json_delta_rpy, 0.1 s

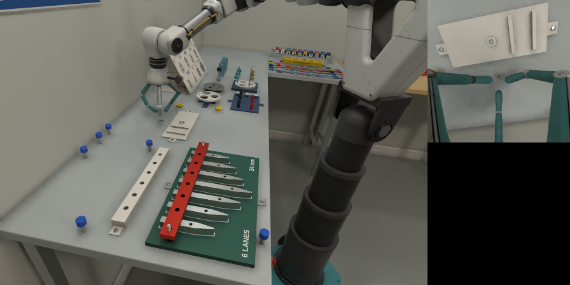R 447 -487 15, 0 0 -100, 93 37 0, 29, tips 0 -21 168, 18 11 168, -18 10 167. Base. Camera 552 404 473, -30 -79 -54, -95 31 7

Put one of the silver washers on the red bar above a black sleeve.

{"arm": {"position": {"x": 0.0, "y": 0.4, "z": -2.2}, "grip": 0.17}}
